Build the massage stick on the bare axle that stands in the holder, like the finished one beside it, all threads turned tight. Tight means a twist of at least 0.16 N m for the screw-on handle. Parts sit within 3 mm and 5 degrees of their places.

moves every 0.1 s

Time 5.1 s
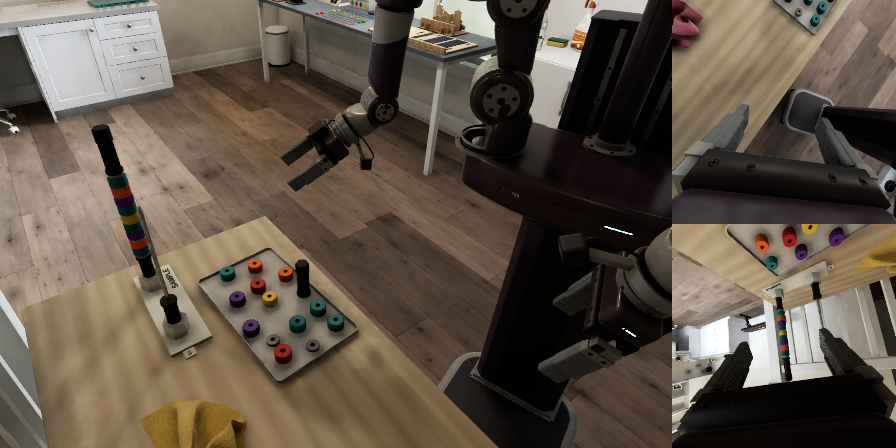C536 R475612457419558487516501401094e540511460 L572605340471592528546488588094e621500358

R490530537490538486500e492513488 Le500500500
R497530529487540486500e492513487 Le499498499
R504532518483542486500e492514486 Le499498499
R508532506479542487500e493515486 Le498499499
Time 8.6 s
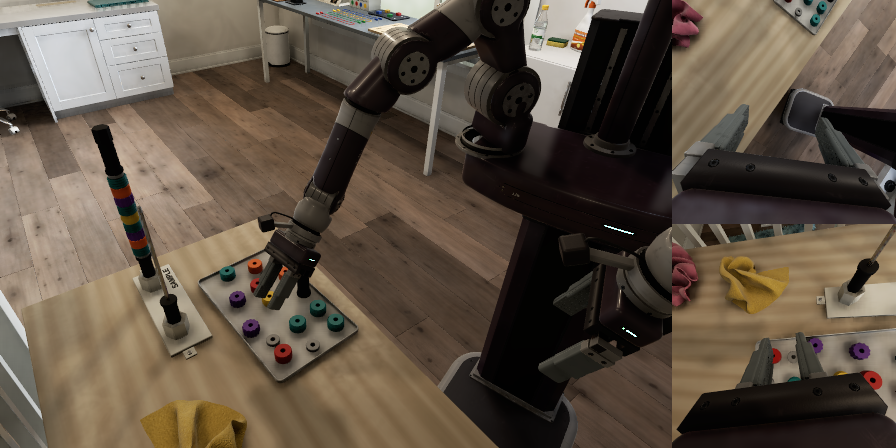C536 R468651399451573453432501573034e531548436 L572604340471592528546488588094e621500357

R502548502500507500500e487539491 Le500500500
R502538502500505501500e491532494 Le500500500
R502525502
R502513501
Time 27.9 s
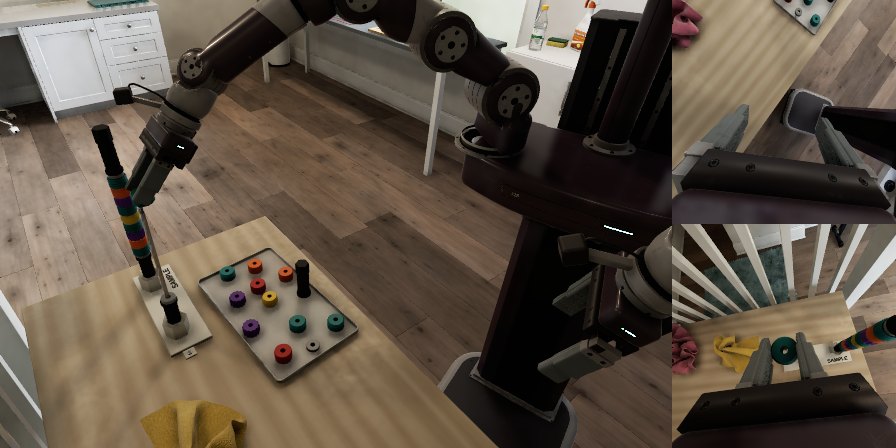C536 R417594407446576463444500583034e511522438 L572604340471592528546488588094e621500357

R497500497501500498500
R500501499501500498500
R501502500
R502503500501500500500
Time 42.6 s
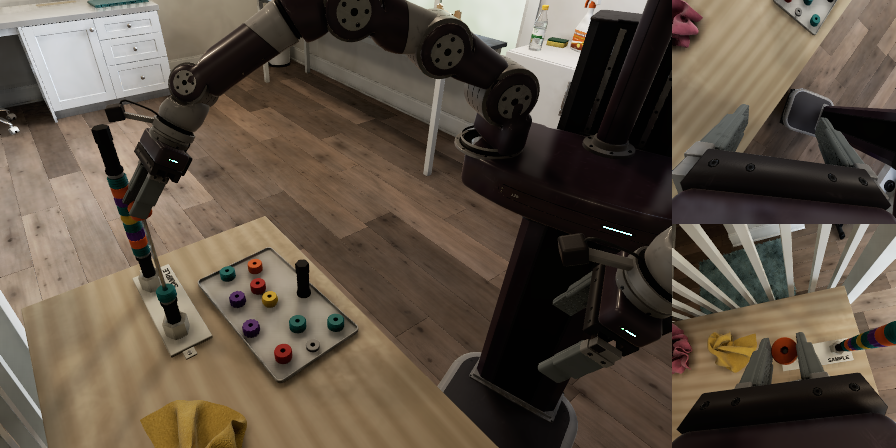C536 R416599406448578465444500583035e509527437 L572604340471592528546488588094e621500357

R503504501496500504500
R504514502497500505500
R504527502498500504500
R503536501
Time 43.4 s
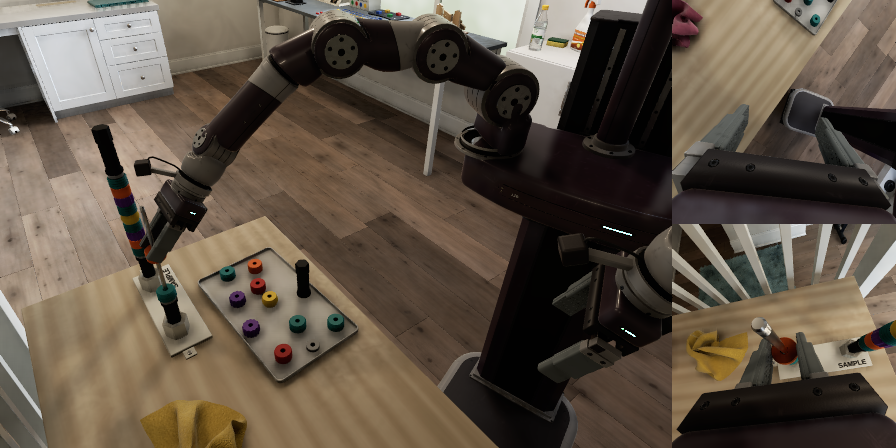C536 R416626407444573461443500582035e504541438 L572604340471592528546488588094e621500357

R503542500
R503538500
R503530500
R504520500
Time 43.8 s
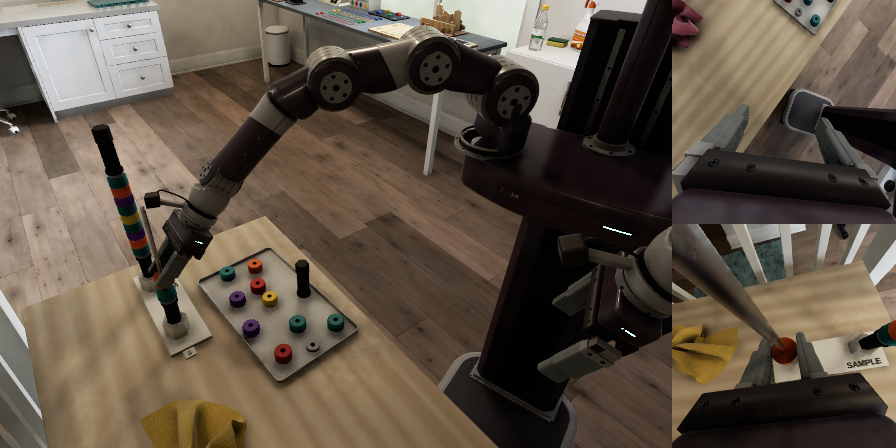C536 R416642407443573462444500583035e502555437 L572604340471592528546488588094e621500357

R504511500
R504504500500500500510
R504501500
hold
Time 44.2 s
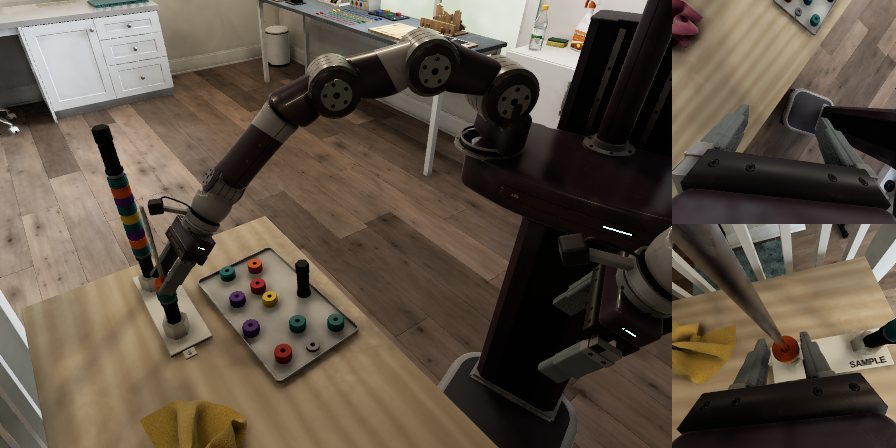C536 R416644407443573462444500583045e502558437 L572604340471592528546488588094e621500357

hold
hold
hold
R509500505
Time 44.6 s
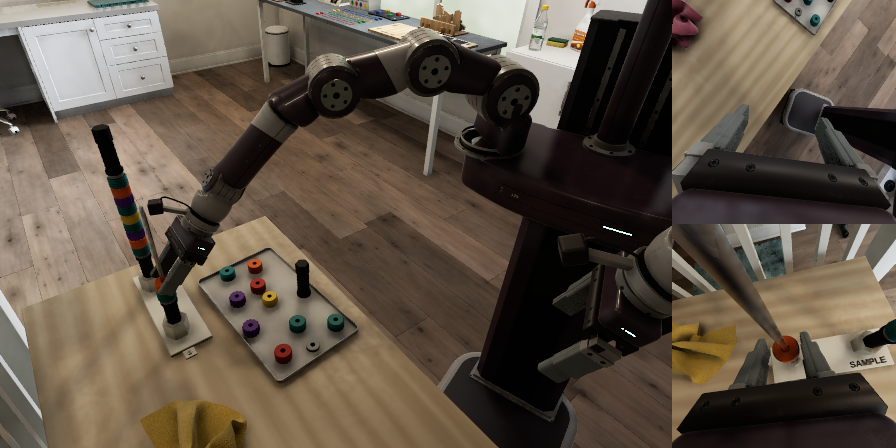C536 R417644407443573462444500583045e502558437 L572604340471592528546488588094e621500357

R518502511
R530505518
R541509520500499500500
R547515510500497499500
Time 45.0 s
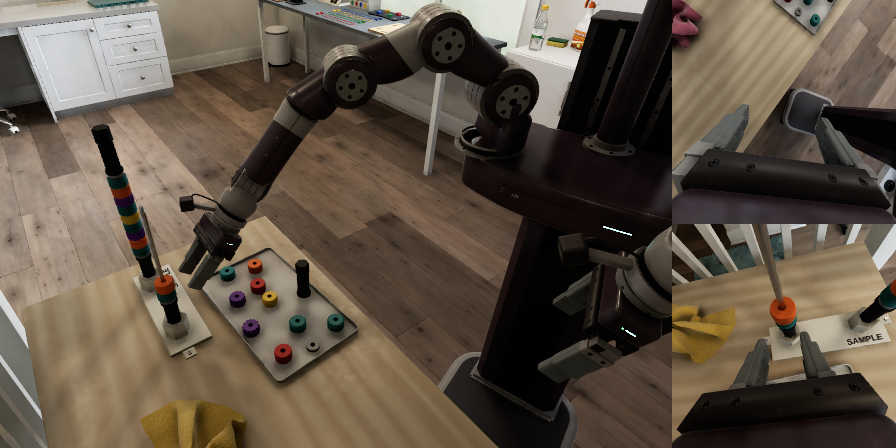C536 R430648414443573461443500582045e509556441 L572604340471592528546488588094e621500357

R549521498500494499500
R549524488500493500500
R547526483500493500500
R537527486500494499500
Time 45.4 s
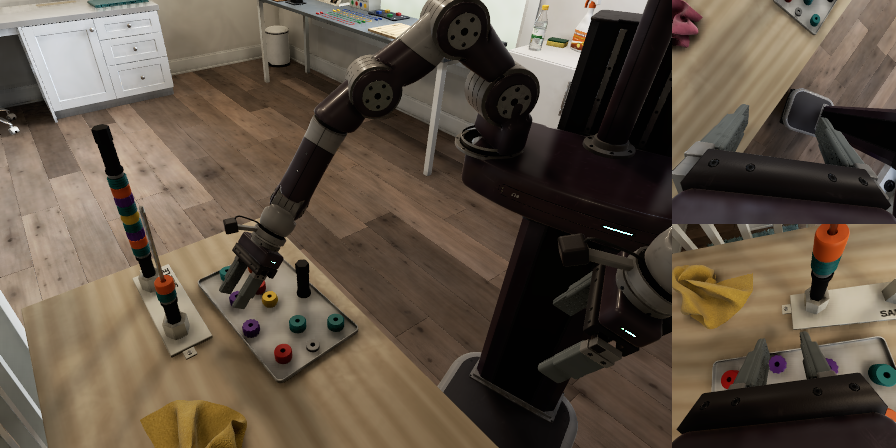C536 R450659409448573456435500576045e519560440 L572604340471592528546488588094e621500357

R525526491500496499500
R513520496500498500500
R506512499
R502505500
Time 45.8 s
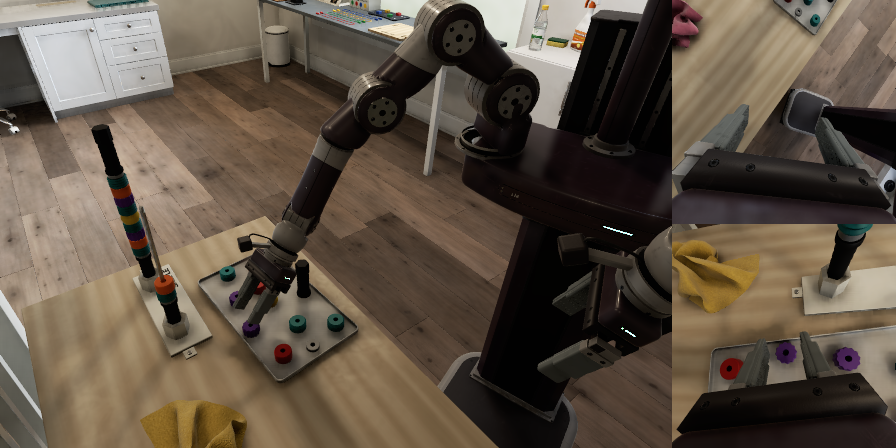C536 R454667407449573455433500575045e521567439 L572604340471592528546488588094e621500357

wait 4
R501499500
hold
hold
R501499500
hold
hold
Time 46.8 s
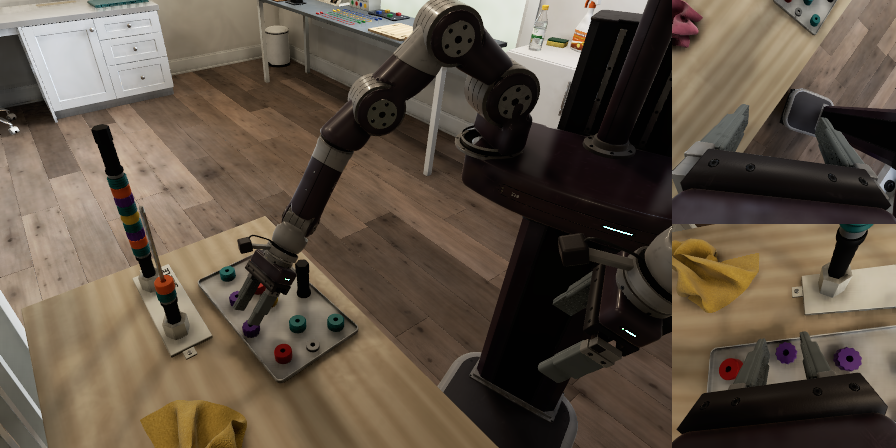C536 R454668407449573455433500574045e521568439 L572604340471592528546488588094e621500357

hold
R501505499500499500500
R501513498
R501518498
R501519499
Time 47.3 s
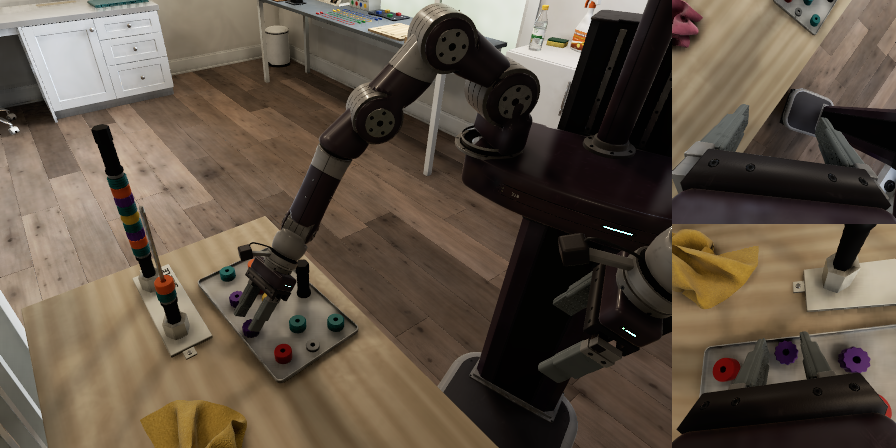C536 R454673406450573454433500574045e520572439 L572604340471592528546488588094e621500357

R502515500
R502508501
R501502501
hold
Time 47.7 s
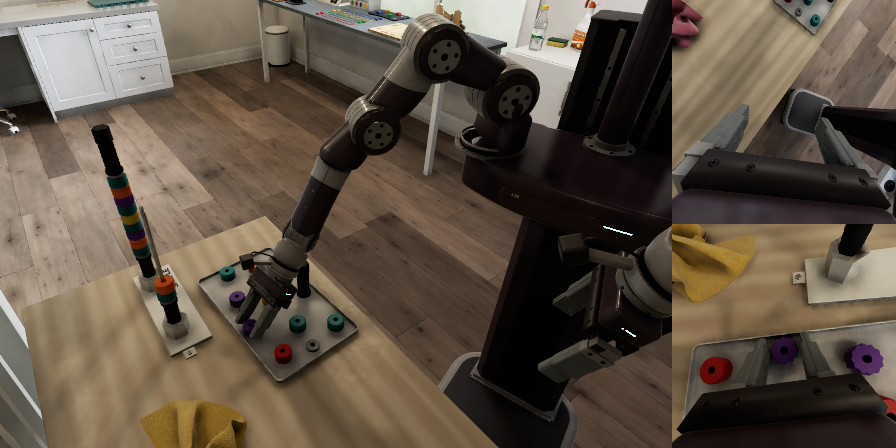C536 R454678406450573454433500574045e520577439 L572604340471592528546488588094e621500357

hold
R501499500500500500460
R501499500500500500460
R502499500500500500460
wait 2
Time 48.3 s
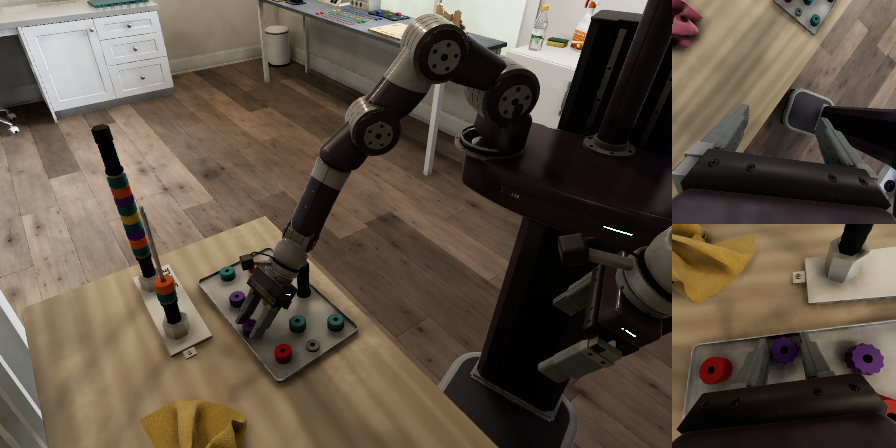C536 R454678406450573454433500574034e520577439 L572604340471592528546488588094e621500357

R501498500500500500466
hold
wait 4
R501491500
R501481500
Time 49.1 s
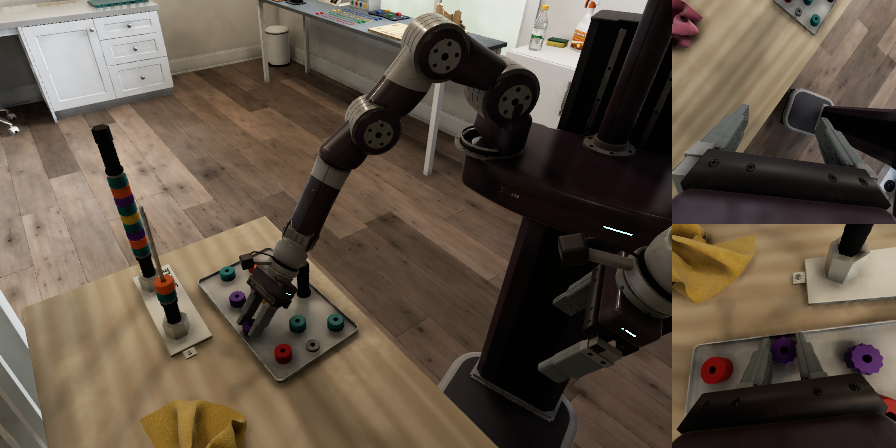C536 R454676406450573454433500574033e520576439 L572604340471592528546488588094e621500357

R500467501
R498456501
R494449502499501500500
R491448504499502500500
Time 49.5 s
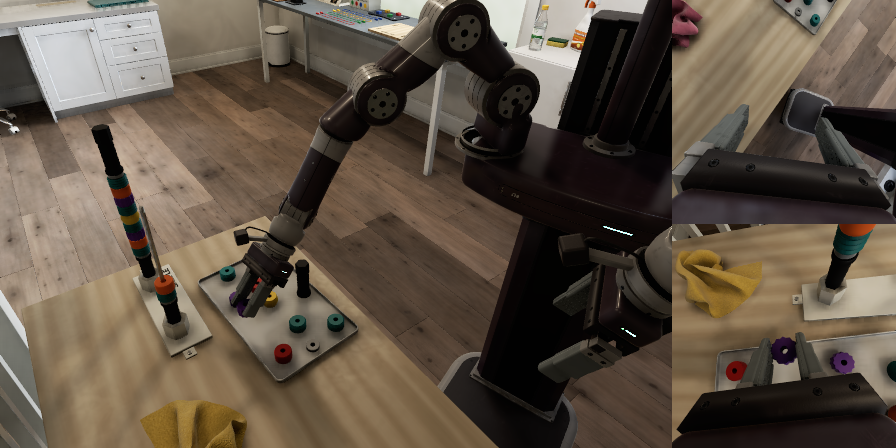C536 R453659407449573454433500575033e521561440 L572604340471592528546488588094e621500357

R488448505500502500500
R486448505500503500500
R486448506500503500500
R486447506500503500500
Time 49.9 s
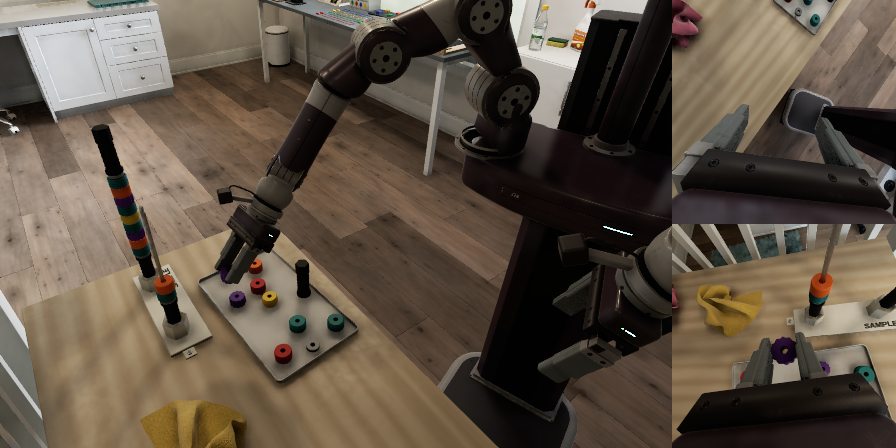C536 R447638409447573456436500577033e522543441 L572604340471592528546488588094e621500357

R486447506500503500500
R486448506500503500500
R485447506500503500500
R485448506500503500500
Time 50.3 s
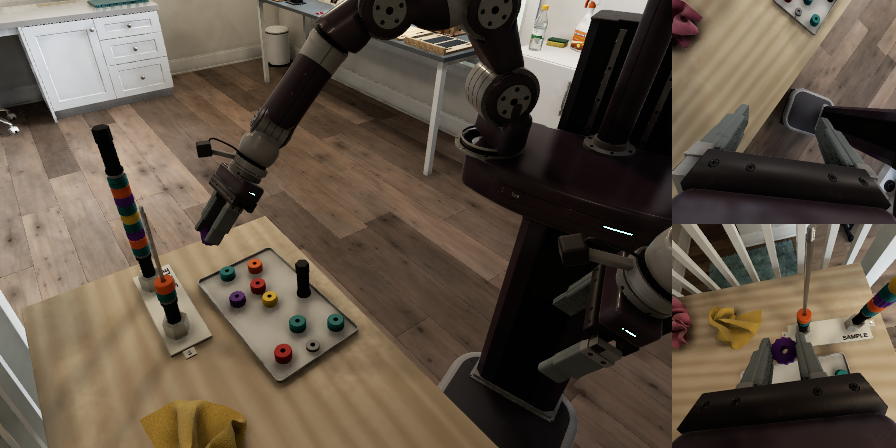C536 R441616412445573459440500580033e522526442 L572604340471592528546488588094e621500357

R483449505500503500500
R480453504500503500500
R475464501500502500500
R472475498
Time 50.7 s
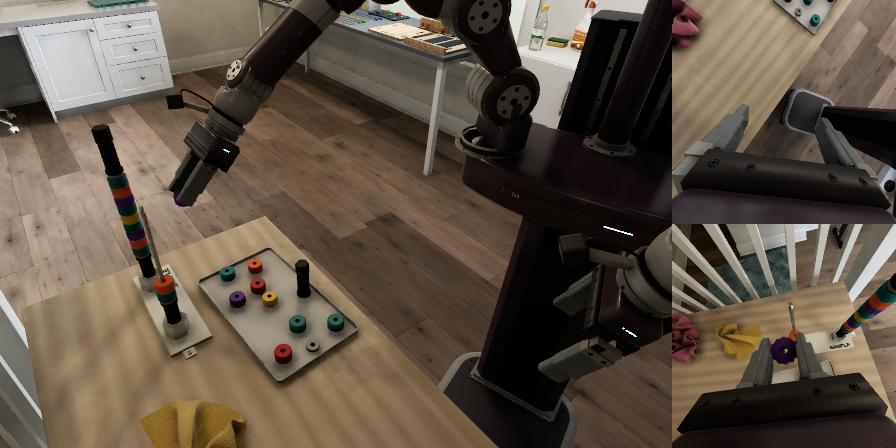C536 R432597413444573461443500582033e521515442 L572604340471591528546488588094e621500357

R476486497
R485492498500501501500
R493495499
R498496499
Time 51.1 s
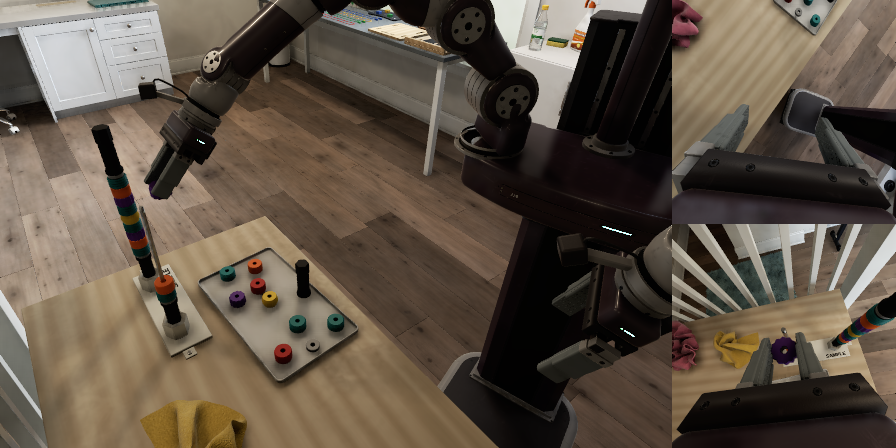C536 R424593412444573462444500583033e517517442 L572604340471592528546488588094e621500357

hold
hold
hold
hold
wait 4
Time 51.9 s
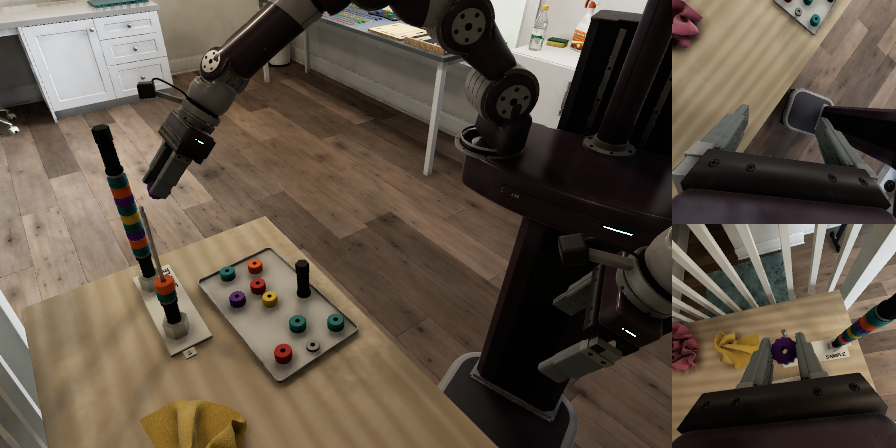C536 R424593412443573462444500583033e517517441 L572604340471592528546488588094e621500357

R502498501
hold
hold
R502499500
hold
hold
R502498500
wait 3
R495499496500500499500
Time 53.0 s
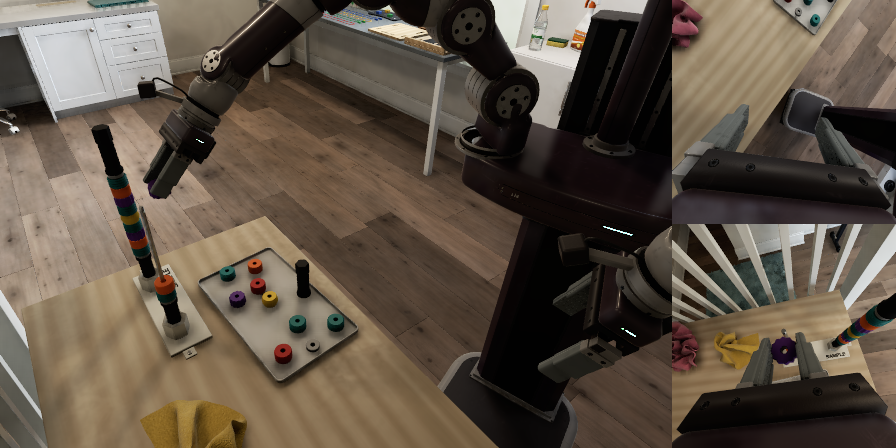C536 R424593412443573462444500583033e517517441 L572604340471592528546488588094e621500357

R488500491501500499500
R485501488501500498500
R485500488501500498500
R491501493502500498500
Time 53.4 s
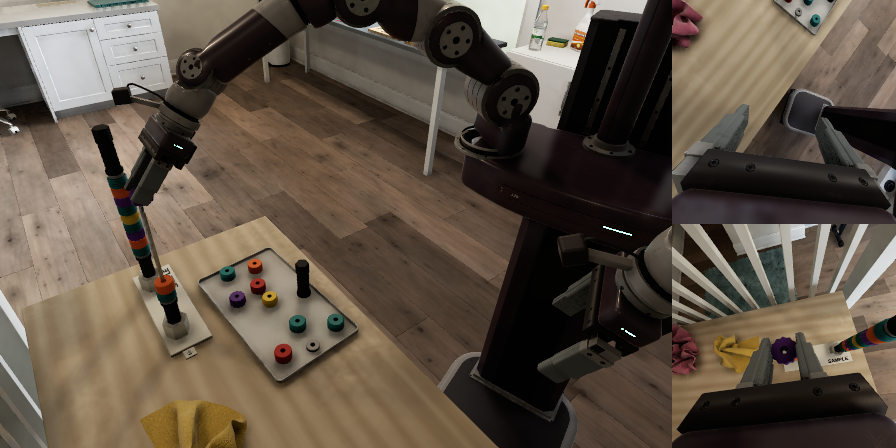C536 R417594407446576463444501583033e512522439 L572604340471592528546488588094e621500357

R497502497502500498500
R500501499
R501502500501500499500
R501503500501500499500
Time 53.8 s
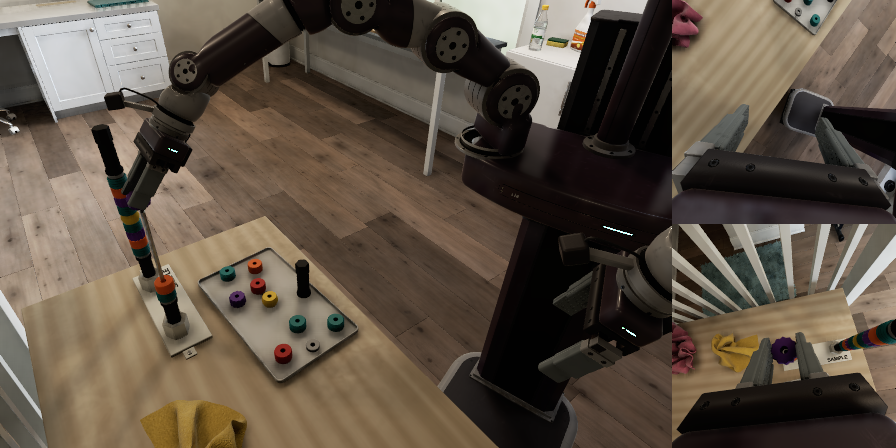C536 R416595407448578465444500583033e510525438 L572604340471592528546488588094e621500357

R501503500
R501504499
R501505499
R501506500
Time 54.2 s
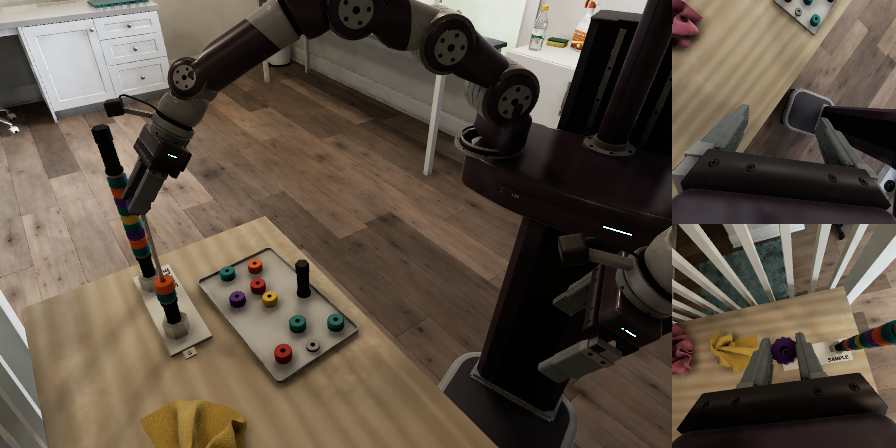C536 R416598406448578465444500583033e509527437 L572604340471592528546488588094e621500357

R502506500499500501500
R502503501
R502500501
hold
hold
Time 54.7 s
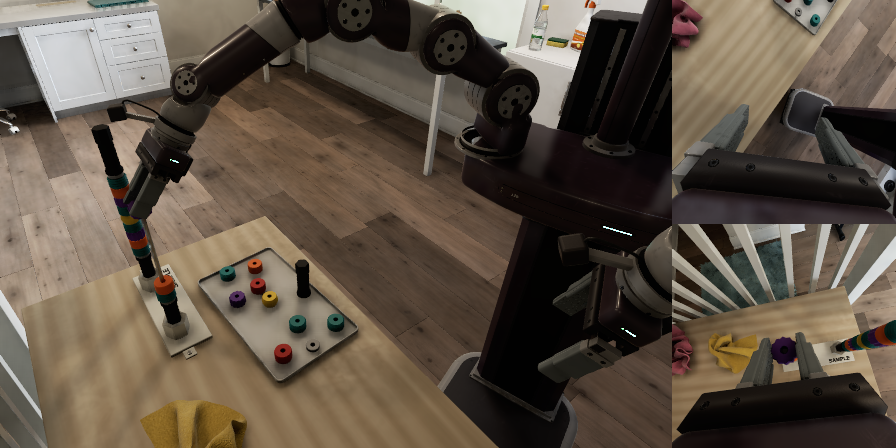C536 R416600407448577464444500583033e509527437 L572604340471592528546488588094e621500357

R503503499498499503500
R503510500496500506500
R503524502
R503536502499500502500
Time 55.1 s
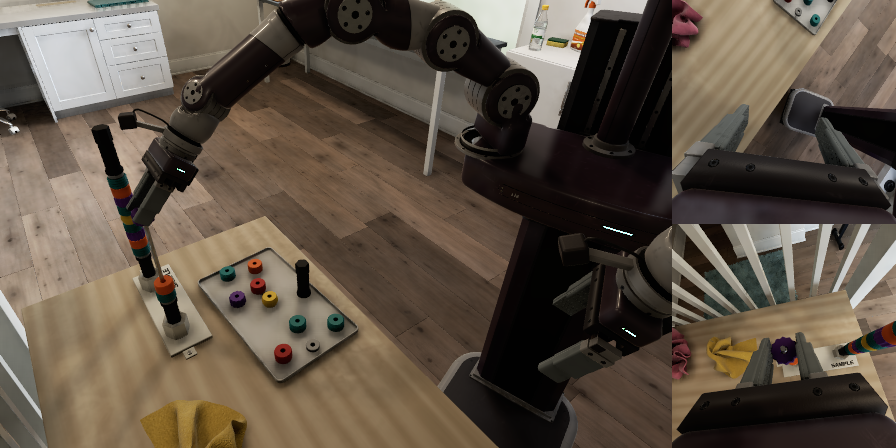C536 R416605407444573462444500583033e509529438 L572604340471592528546488588094e621500357

R503544501
R502545501
R502545501
R503542501
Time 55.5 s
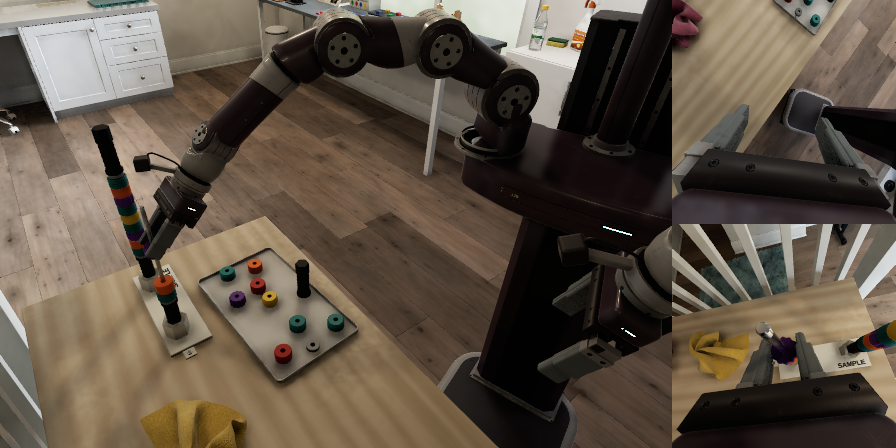C536 R416625407444573461443500582033e505543438 L572604340471592528546488588094e621500357

R503537500
R504530500
R504519500
R504509500500500499511
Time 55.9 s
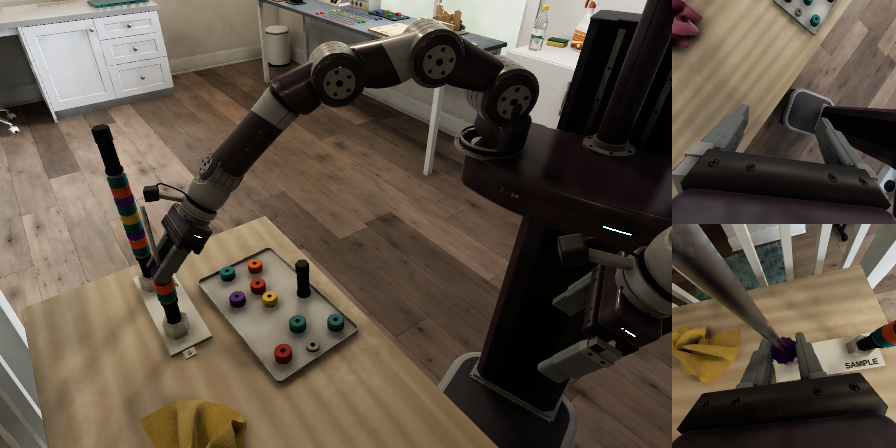C536 R416638407443572461444500583033e504554437 L572604340471592528546488588094e621500357

R504503500
hold
hold
hold
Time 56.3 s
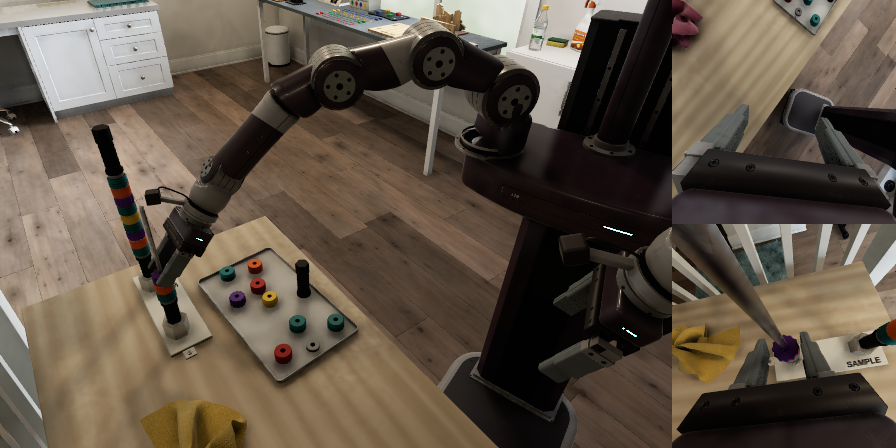C536 R417639407444573461444500583044e503555437 L572604340471592528546488588094e621500357

hold
R509500505
R518502511
R529505518
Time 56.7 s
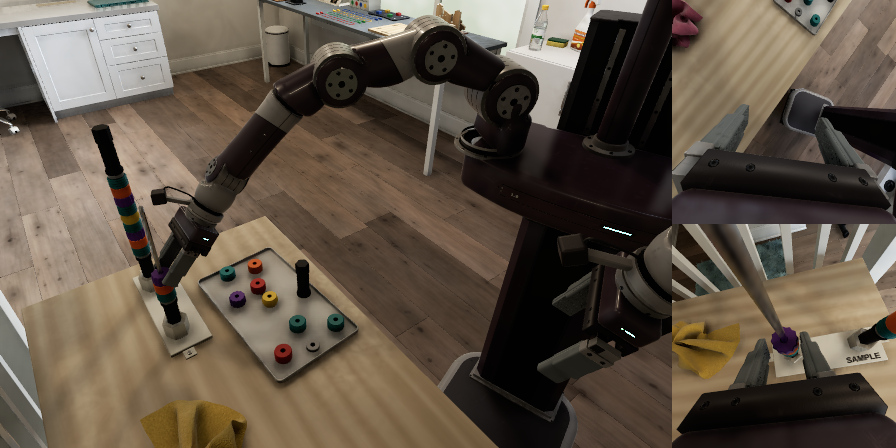C536 R420640409444573461444500583044e505554439 L572604340471592528546488588094e621500357

R540510522
R548513516500499500500
R552516506500497500500
R553518497500496500500
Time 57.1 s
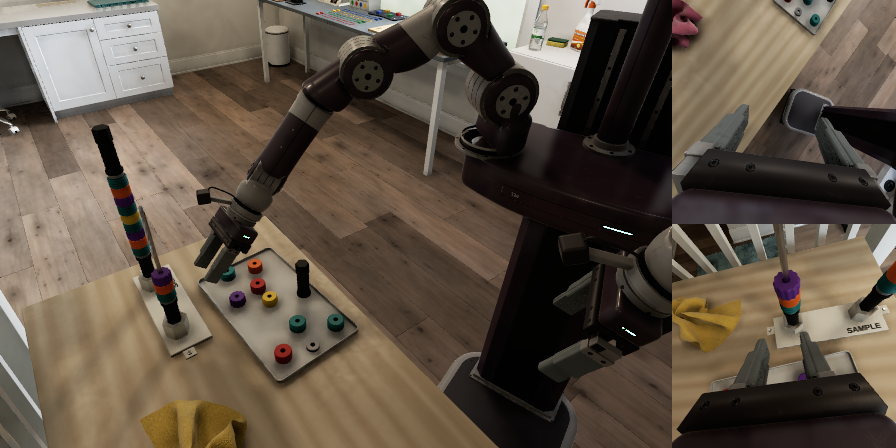C536 R438646415444573460442500582044e517553443 L572604340471592528546488588094e621500357

R553519493501496500500
R554518492500496499500e527504497
R554518492500496499500e522502497
R553519492500496500500e515500495 Le498500498
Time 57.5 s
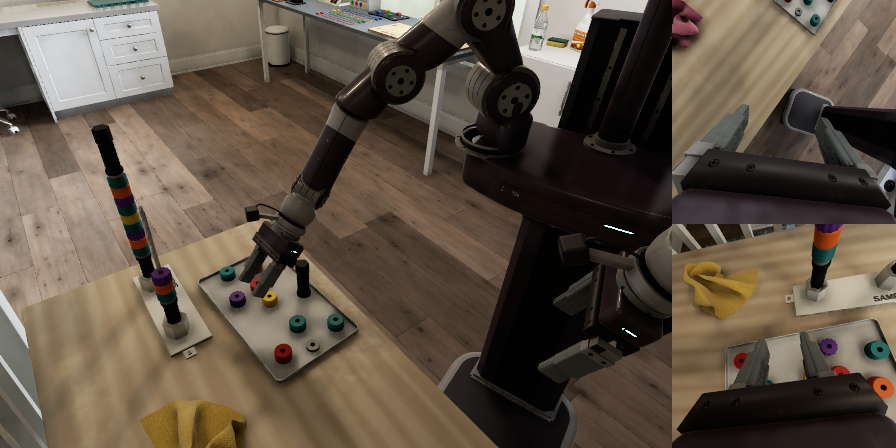C536 R461654412446573458438500578044e530554442 L572604340471592528546488588094e620499357

R551519493500496500500e510501495 Le500502499
R540522494e502507495
R528524496500498500500e495513495
R514519498e491511497
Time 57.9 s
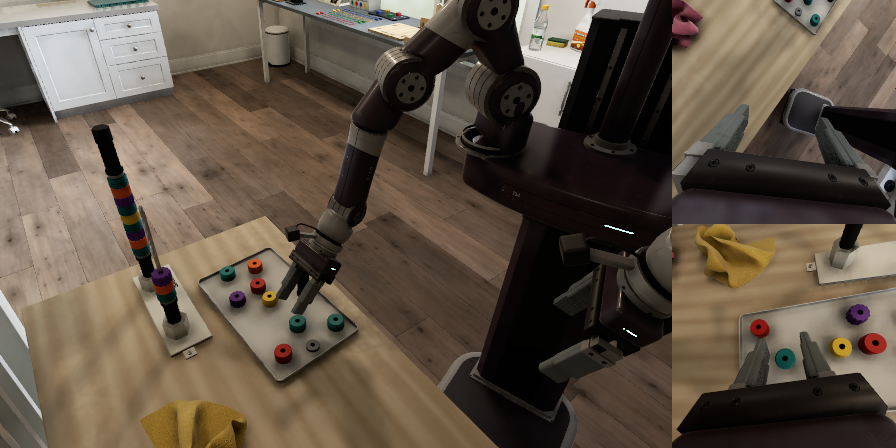C536 R478664409448573456435500576044e531557440 L572604340471592528546488588094e621500357

R505510499
R502504500
hold
hold
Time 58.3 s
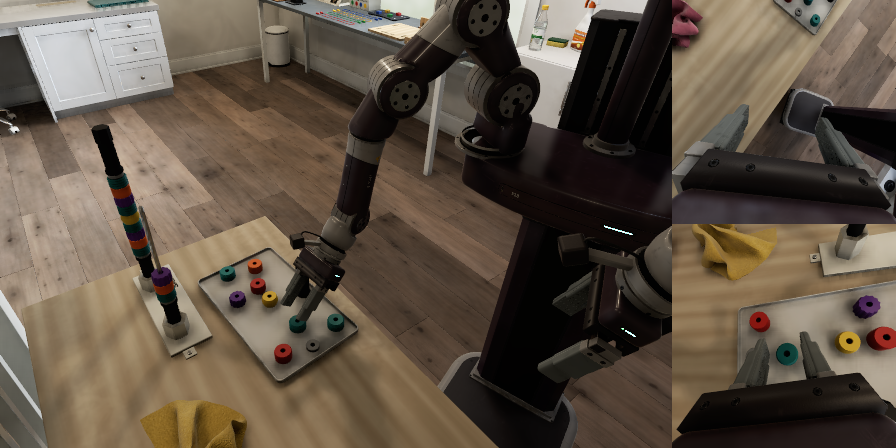C536 R479667409448573455434500576044e530560439 L572604340471592528546488588094e621500357

hold
hold
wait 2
R500500500
hold
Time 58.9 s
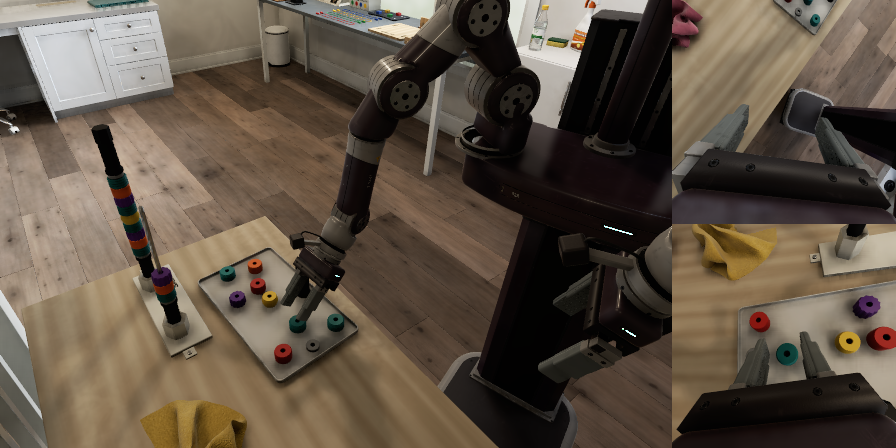C536 R479667409448573455434500576044e530560439 L572604340471592528546488588094e621500357

hold
hold
R501505500e491504498
R501513500e487511497 Le500499500
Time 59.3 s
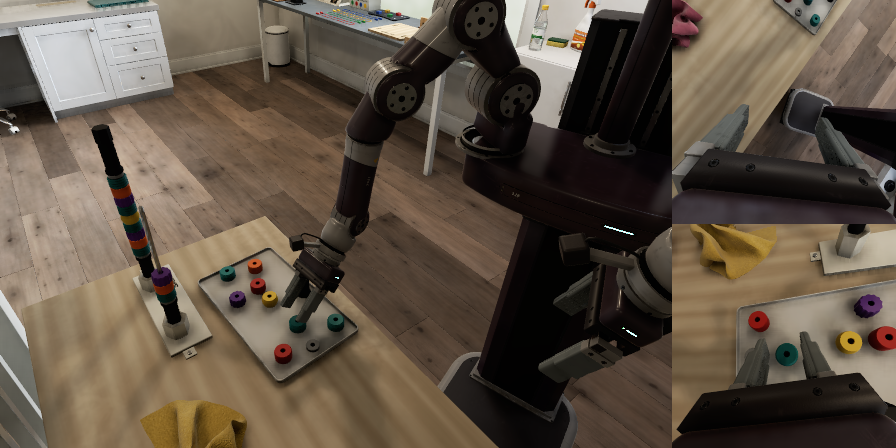C536 R479669409448573455434500576044e528561439 L572604340471592528546488588094e621500357

R501519500
R501520500
R502515501
R502508501500500500500
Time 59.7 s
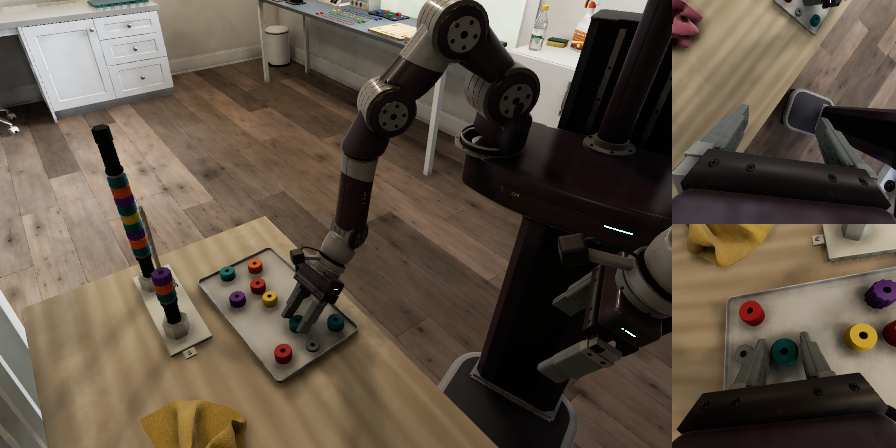C536 R478677409448573455434500575044e526568439 L572604340471592528546488588094e621500357

hold
R501500500
R501499500500500500460
R501499500500500500460
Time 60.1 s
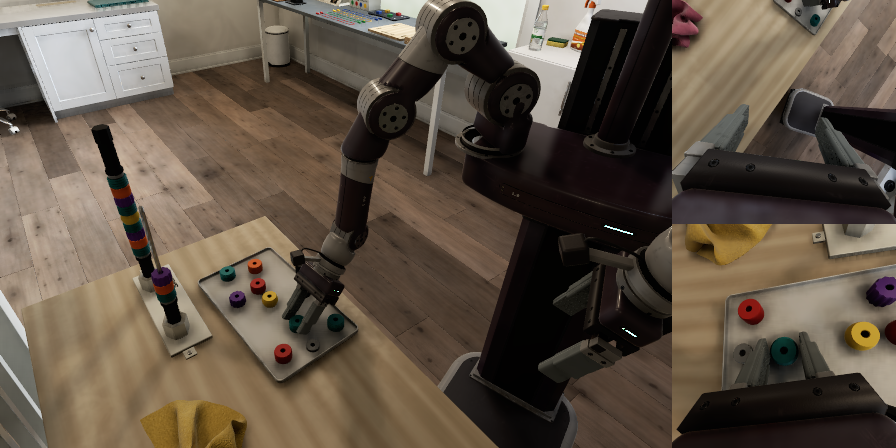C536 R478678409449573455434500575034e526569439 L572604340471592528546488588094e621500357

R501499500500500500460
R501499500500500500490
R501499500500500500490
R501499500500500500490
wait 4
R501491501
R501481501
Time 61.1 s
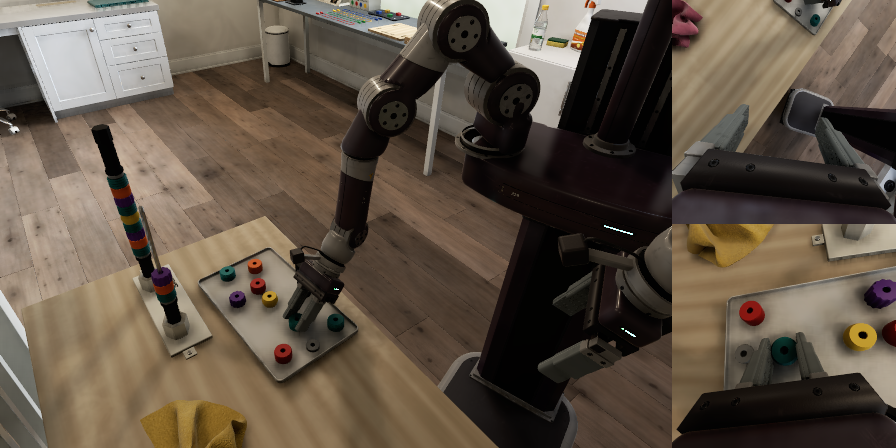C536 R478676409449573455434500575034e526568439 L572604340471592528546488588094e621500357

R499467500
R495457500
R488453501500501500500
R480452501
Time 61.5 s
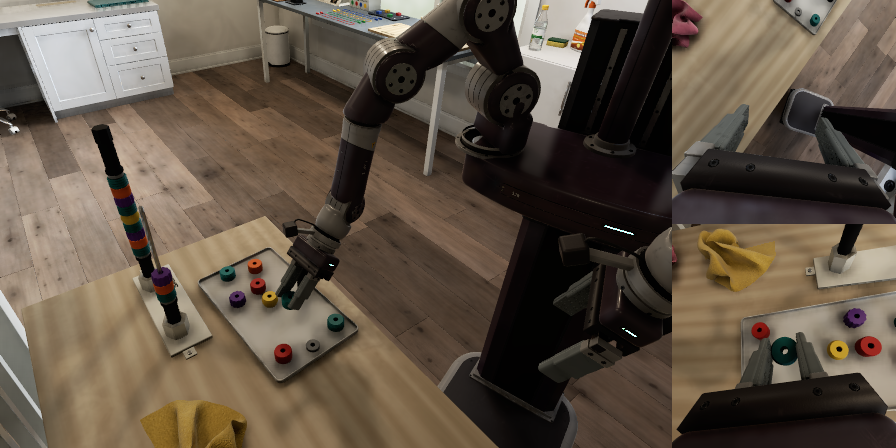C536 R475658410448573456435500576034e528553439 L572604340471592528546488588094e621500357

R475454502500501500500
R472455503500502500500
R471455503500503500500
R471454503
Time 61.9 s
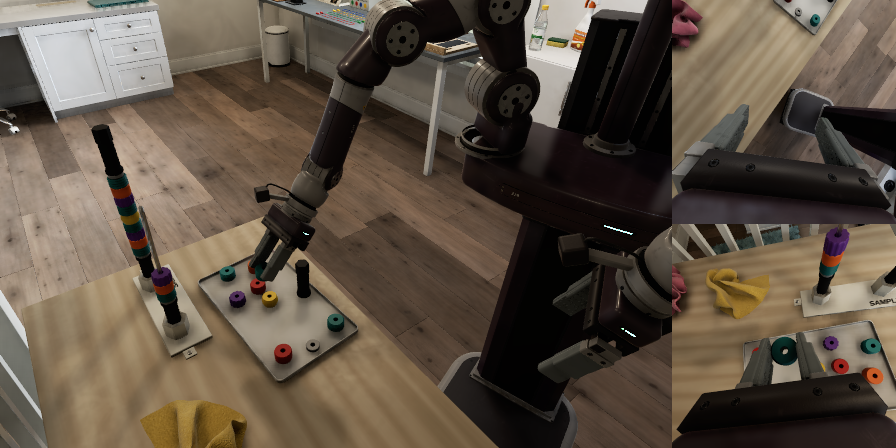C536 R463638411447573458438500578034e527538441 L572604340471592528546488588094e621500357

R472454503500502500500
R473455503500503500500
R472455503
R472455503500502500500
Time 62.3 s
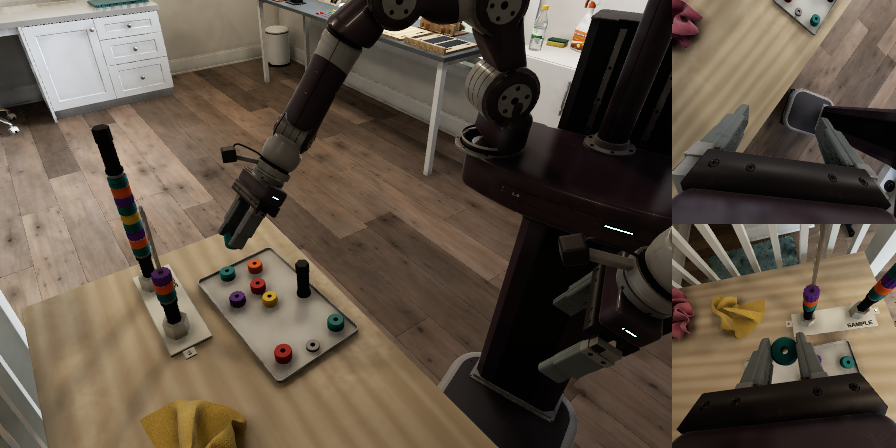C536 R451619412446574459440500580034e525524441 L572604340471592528546488588094e621500357

R472456503499502500500
R471455502499503501500
R469456502
R468459501500502501500
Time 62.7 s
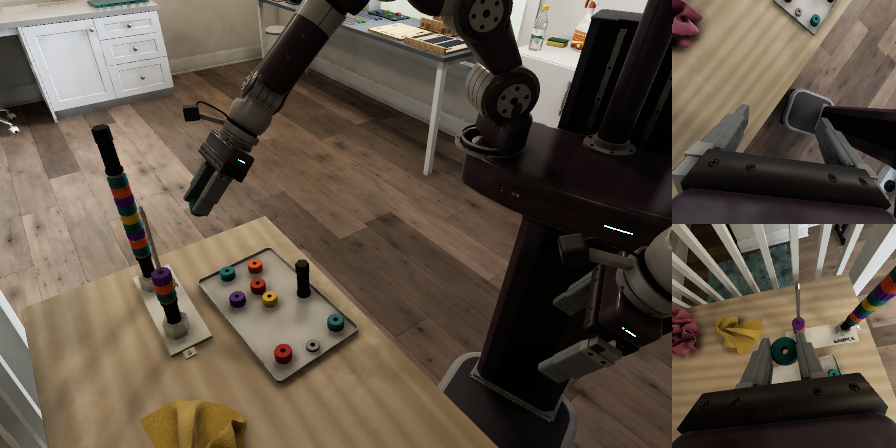C536 R438601413445573461443500582034e522514442 L572604340471592528546488588094e621500357

R467469499
R468478497
R476487497
R485493498
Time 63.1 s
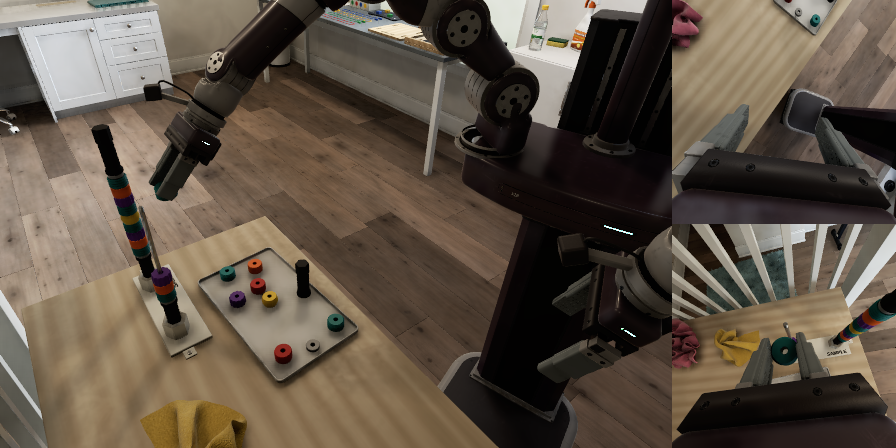C536 R426594412444573461443500583034e517515442 L572604340471592528546488588094e621500357

R493495499
R498496499
hold
hold
hold
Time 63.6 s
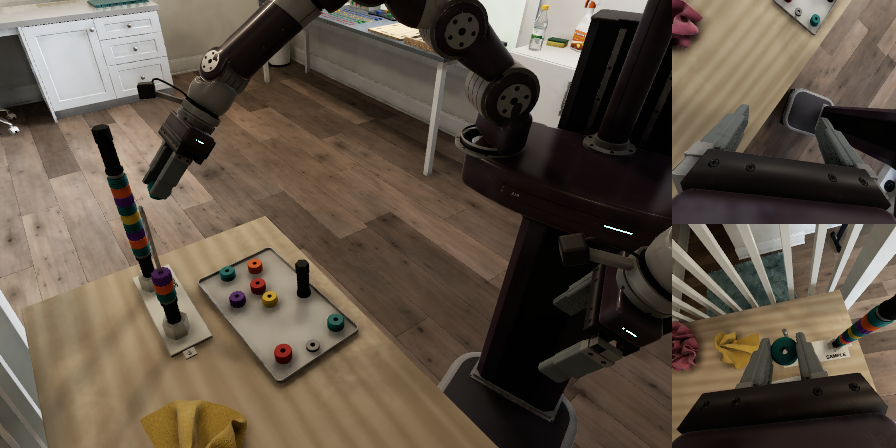C536 R424593412444573461444500583034e516516441 L572604340471592528546488588094e621500357

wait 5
R502498500
hold
hold
hold
R495499496501500499500
R488499492
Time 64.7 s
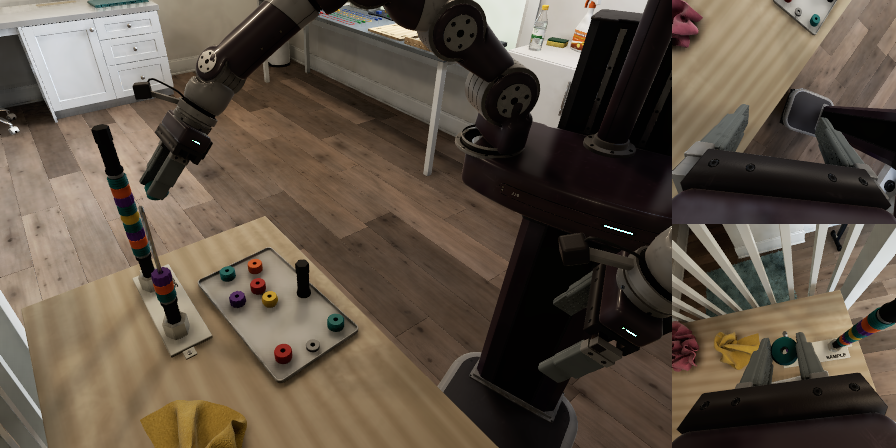C536 R422593411444574462444500583034e515516441 L572604340471592528546488588094e621500357

R485500489501500498500
R485501489501500498500
R490502493502500498500
R496502497502500498500
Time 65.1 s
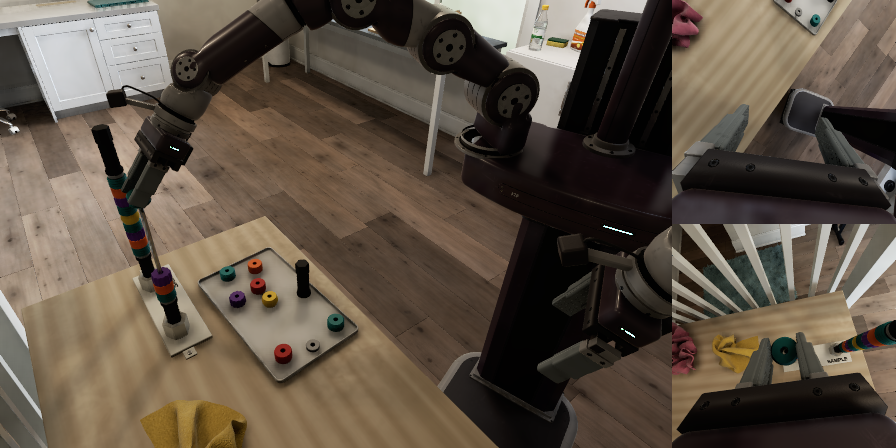C536 R416594407447577464444500583034e511523438 L572604340471592528546488588094e621500357

R500501499
R502502500501500499500
R502502500
R501503499
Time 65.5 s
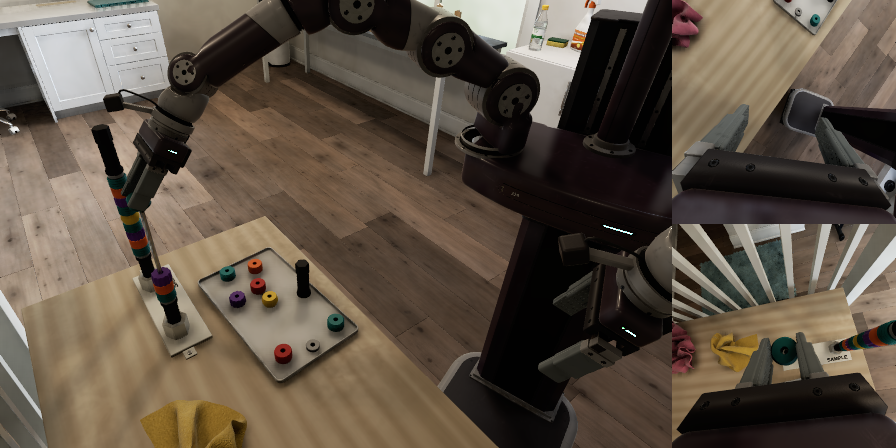C536 R416596407448578465444500583034e510525437 L572604340471592528546488588094e621500357

R501504499
R501505500
R501506500
R501506500
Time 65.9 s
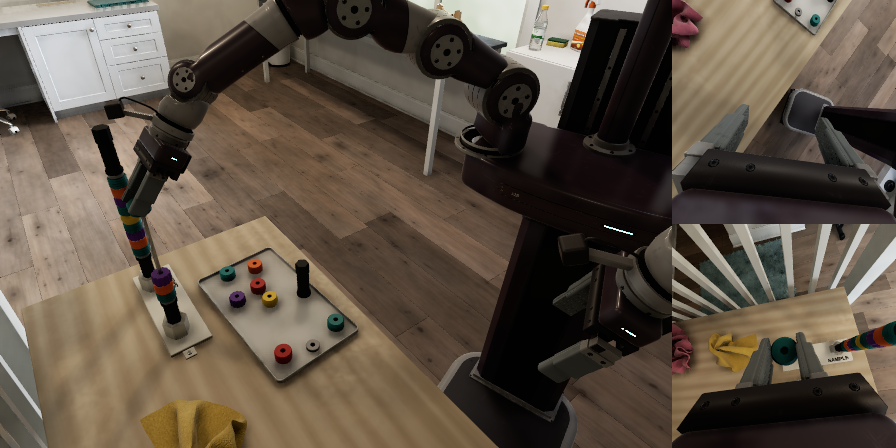C536 R416599406448578465443500582034e509526437 L572604340471592528546488588094e621500357

R502504500
hold
hold
hold
R502502500497500503500
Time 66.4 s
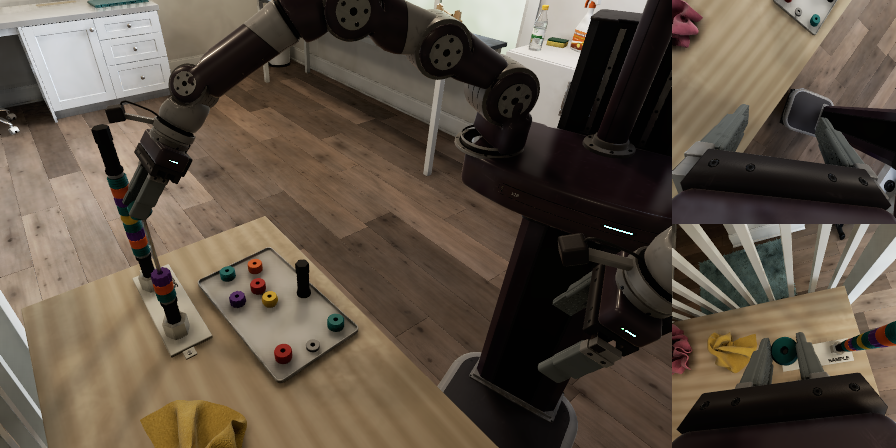C536 R416600406448578465444500583034e508527437 L572604340471592528546488588094e621500357

R503508501496500505500
R503519503497500504500
R503530502499500503500
R503537501
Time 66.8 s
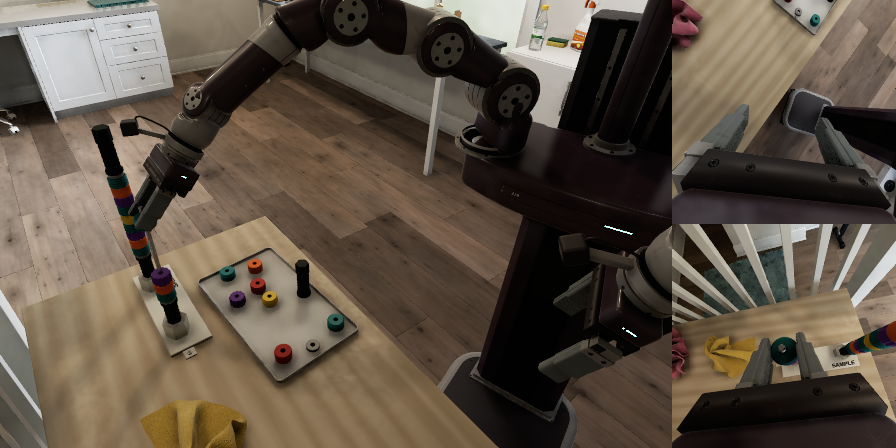C536 R416608407444573461443500582034e507530438 L572604340471592528546488588094e621500357

R503540501
R503540501
R503538501
R503531501
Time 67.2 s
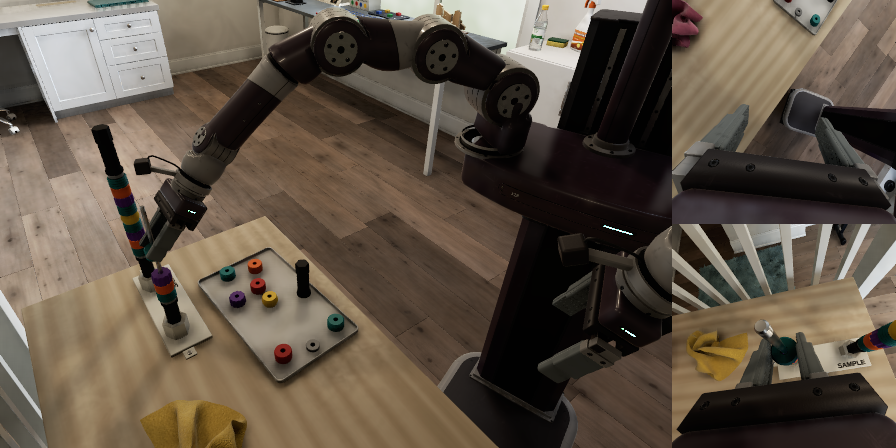C536 R416626407443573461443500582034e504542437 L572604340471592528546488588094e621500357

R503524500
R504514500
R504507500500500500510
hold
